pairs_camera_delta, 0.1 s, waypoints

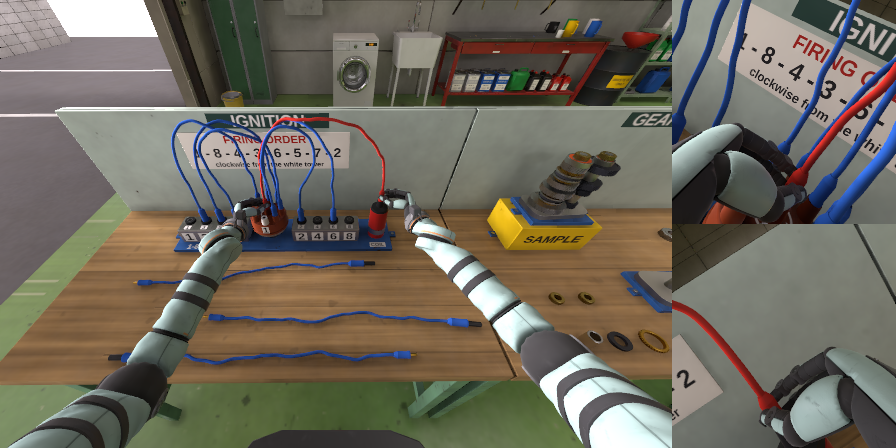R 137 -79 714, -83 -27 49, 54 -63 56, 7, tips 16 30 104, 19 50 106, 0 50 105. L -211 -58 730, 69 -32 65, 71 50 -50, 8, tips 15 -31 103, 19 -51 106, 3 -51 105. Base. Head 0 38. Camera 611, 0 -71 -70

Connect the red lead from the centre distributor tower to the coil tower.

R: position x=-2 y=+7 z=+7 rotation rx=-1.4 ry=-0.2 rz=+0.0 grip=-7 thumb thumb_x=+3 thumb_y=+40 thumb_z=-28 index index_x=-3 index_y=-33 index_z=-20 middle middle_x=+4 middle_y=-16 middle_z=-8 | L: position x=+2 y=+3 z=+6 rotation rx=-0.4 ry=+0.4 rz=-0.2 grip=-8 thumb thumb_x=+6 thumb_y=-40 thumb_z=-29 index index_x=-3 index_y=+31 index_z=-18 middle middle_x=+2 middle_y=+19 middle_z=-10 | base forward=+0 left=-1 turn_left=+0.0 | head pan=-0.2 tilt=-0.1
